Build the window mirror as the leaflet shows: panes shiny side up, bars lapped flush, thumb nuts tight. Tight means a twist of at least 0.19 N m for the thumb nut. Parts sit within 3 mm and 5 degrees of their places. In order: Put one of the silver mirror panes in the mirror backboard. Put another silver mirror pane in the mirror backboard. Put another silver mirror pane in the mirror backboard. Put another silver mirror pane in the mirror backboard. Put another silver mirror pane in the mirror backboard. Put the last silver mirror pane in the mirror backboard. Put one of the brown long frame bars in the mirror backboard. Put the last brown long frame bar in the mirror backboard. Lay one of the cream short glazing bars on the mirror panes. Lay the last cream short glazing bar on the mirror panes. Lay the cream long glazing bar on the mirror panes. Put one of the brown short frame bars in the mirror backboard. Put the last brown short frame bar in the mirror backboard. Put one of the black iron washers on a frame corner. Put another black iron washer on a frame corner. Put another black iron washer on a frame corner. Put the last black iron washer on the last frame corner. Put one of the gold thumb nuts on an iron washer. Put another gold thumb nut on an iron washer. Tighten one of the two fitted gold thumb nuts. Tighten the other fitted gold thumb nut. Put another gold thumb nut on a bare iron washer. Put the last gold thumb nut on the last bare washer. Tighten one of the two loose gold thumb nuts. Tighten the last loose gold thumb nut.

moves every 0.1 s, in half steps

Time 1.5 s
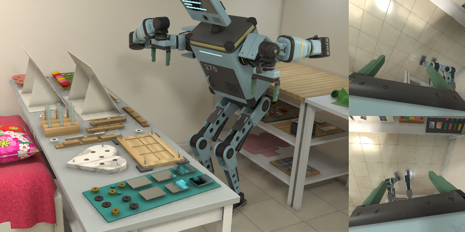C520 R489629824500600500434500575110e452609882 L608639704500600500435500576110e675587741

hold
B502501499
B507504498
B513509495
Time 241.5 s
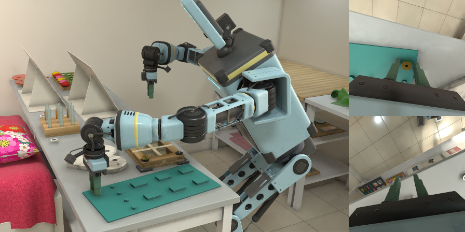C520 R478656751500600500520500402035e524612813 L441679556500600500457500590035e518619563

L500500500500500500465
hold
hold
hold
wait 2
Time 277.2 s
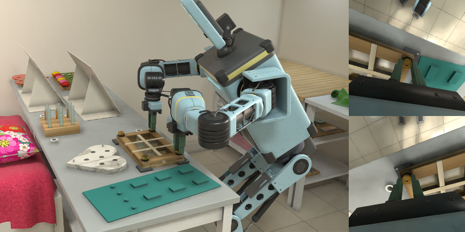C520 R483668678498600500533500405023e479624755 L512670620500600499554499416023e535617547

R500502500500520500500 L500500502500520500500
R500500500500496500500 L500500500500494500500
L500500500500486500500
hold
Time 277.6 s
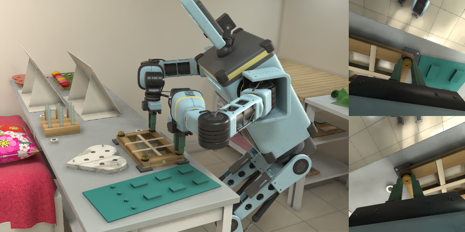C520 R483668678498600499530500405023e478623755 L512670620500600499552499415023e535617547

hold
R500500500500498500500
R500500500500504500500 L500500500500506500500
R500500500500526500500 L500500500500526500500
R500500500500540500500 L500500500500540500500
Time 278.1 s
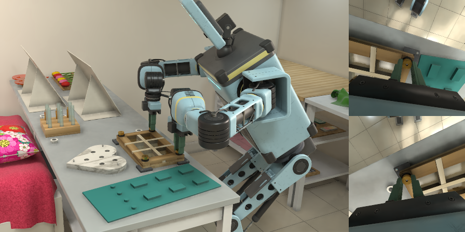C520 R483668678498600500523500403023e478623755 L512670620500600499545499411023e535618547

R500500500500528500500 L500500500500528500500
hold
hold
hold
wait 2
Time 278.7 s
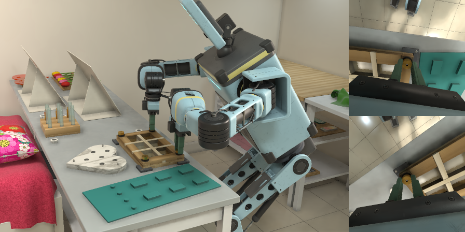C520 R483668678498600500511500401023e479624754 L512670620500600499534499406023e535618547

L500502500
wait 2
R500500500498524500500 L500502500500524500500
R500500500498544500500 L500502500500542500500
R500500500500534500500 L500502500500532500500
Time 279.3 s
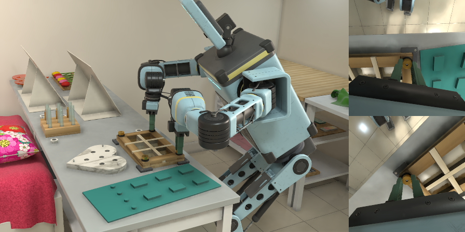C520 R483668678497600500493499400023e479624755 L512670620500600500517499401023e535618547

hold
hold
R500500500500502500514 L500502500500502500514
R500500500500502500512 L500502500500502500512
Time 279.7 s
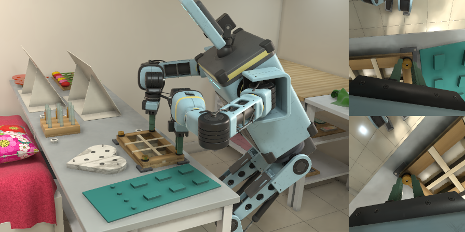C520 R483668678497600500490500400031e479624754 L512670620500600500514500401031e535618547

hold
hold
hold
hold
R496472504500496498500 L500486500500498500500
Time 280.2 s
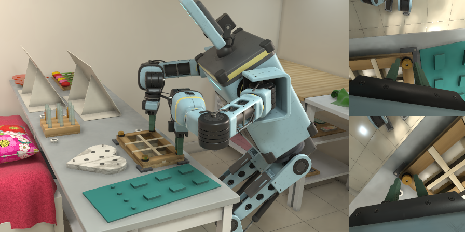C520 R483668678498600500490500400035e479624754 L512670620500600500514500401035e535618547

R493448509500490498500 L500472500500490500500
R489446513500468500500 L500464500500474500500e496476502
R488454517500446500500e500452520 L498462496500458500500e500472498
R484460524500438500500e503450526 L493454487500444500500
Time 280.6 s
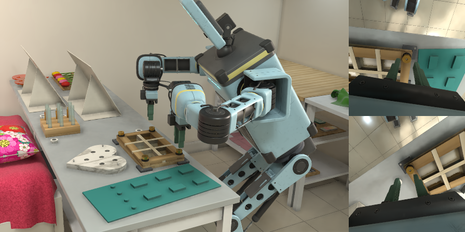C520 R480656681498600499520500402035e478617757 L511662619500600499537499407035e534613546

R485460526502436498500 L490446477500436500500
R485460526502436498500 L487444471500434500500
R482462524500438500500e506470521 L487448471502434500500
R484466522500442500500e506462521 L487454473502438500500
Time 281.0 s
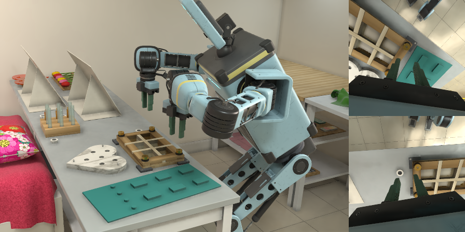C520 R477648687499600499563500422035e479610762 L508650613500600500578500437035e539607544

R488468519502450498500e506468519 L487458475500446500500
R490476515502462498500 L492466481498458500500
R491484511500474500500 L493476487500470500500
R497494506500486500500
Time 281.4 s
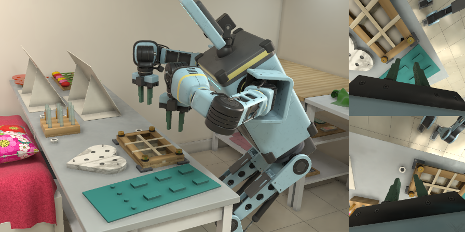C520 R475643690500600500580500440035e481605765 L507644610500600500592500461035e541603542

L500498498500496500500
hold
hold
hold
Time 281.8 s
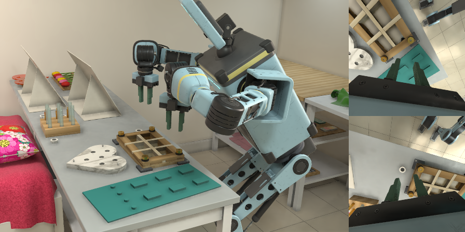C520 R475643690500600500581500442035e481605765 L507643610500600500593500462035e541603542

hold
hold
hold
hold
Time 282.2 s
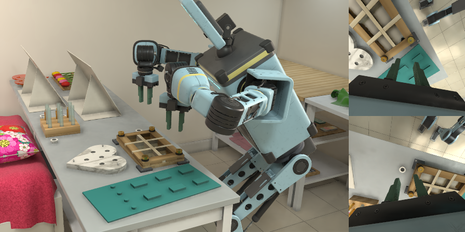C520 R475643690500600500581500441035e481605765 L507643610500600500593500462035e541603542

done
